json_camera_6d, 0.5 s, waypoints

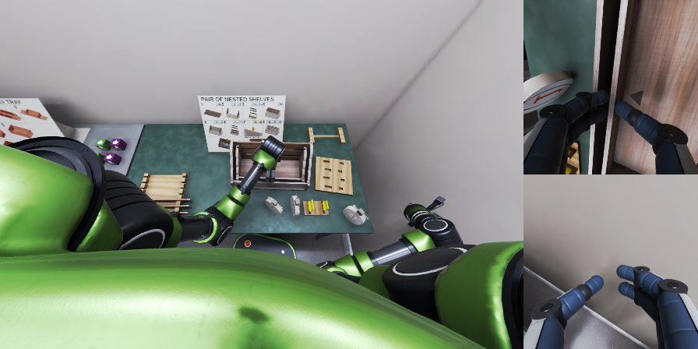R 632 152 669, 77 9 63, 49 55 -68, 16, tips 0 -17 145, 12 16 146, -12 16 146. L 40 12 857, -1 71 70, 2 -70 71, 9, tips 0 14 145, 12 -12 147, -12 -13 146. Base. Camera 861, 0 -42 -91
{"right": {"position": [0.632, 0.152, 0.669], "rotation": [0.405, -0.833, -0.377, 0.487, 0.545, -0.682], "gripper": 0.016, "thumb": [0.000, -0.017, 0.145], "index": [0.012, 0.016, 0.146], "middle": [-0.012, 0.016, 0.146]}, "left": {"position": [0.040, 0.012, 0.857], "rotation": [-1.000, -0.023, 0.005, 0.020, -0.701, 0.712], "gripper": 0.009, "thumb": [0.000, 0.014, 0.145], "index": [0.012, -0.012, 0.147], "middle": [-0.012, -0.013, 0.146]}, "base": [0.000, 0.000, 0.000]}

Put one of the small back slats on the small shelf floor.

{"right": {"position": [0.632, 0.152, 0.669], "rotation": [0.409, -0.831, -0.377, 0.485, 0.548, -0.681], "gripper": 0.016, "thumb": [0.000, -0.017, 0.146], "index": [0.012, 0.015, 0.146], "middle": [-0.012, 0.016, 0.146]}, "left": {"position": [0.040, -0.003, 0.835], "rotation": [-1.000, -0.023, 0.005, 0.020, -0.703, 0.711], "gripper": 0.013, "thumb": [0.000, 0.016, 0.145], "index": [0.012, -0.013, 0.147], "middle": [-0.012, -0.014, 0.147]}, "base": [0.000, 0.000, 0.001]}
